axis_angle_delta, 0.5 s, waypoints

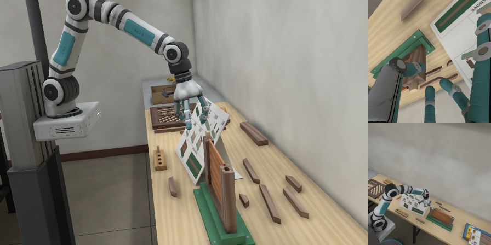R 599 -230 268, 20 -8 -98, 98 8 20, 37, tips 0 -26 146, 104 -34 137, 16 22 146, -15 21 146, -104 -34 137. Base. Camera 568 -1571 644, -1 96 -27, 100 -1 -8

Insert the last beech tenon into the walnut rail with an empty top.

position: -6.9 12.9 -3.0; rotation: -0.04 -1.00 -0.06 15.9; gripper: 3.9; thumb: 0.0 -0.1 0.0; index: 0.8 -0.2 -0.7; middle: 0.1 0.1 0.0; ring: -0.1 0.1 0.0; little: -0.9 -0.3 -0.8
base: 0.0 0.0 0.0
